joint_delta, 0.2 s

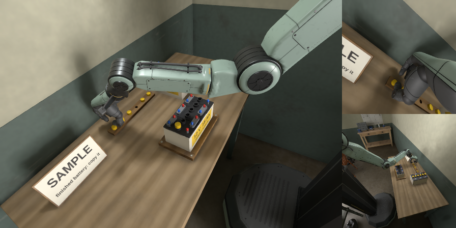R joints -29 31 67 -18 -66 31, 717 300 43, 0 0 -100, 100 1 0, 13, tips 22 34 129, 23 79 130, 8 53 89, -13 49 80. Torso joints 678. Base. Camera 239 571 539, 42 -58 -70, -85 -52 -9

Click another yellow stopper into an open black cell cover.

R501500488499511503501t500500500i500500500m500500500r500500500 B500500500
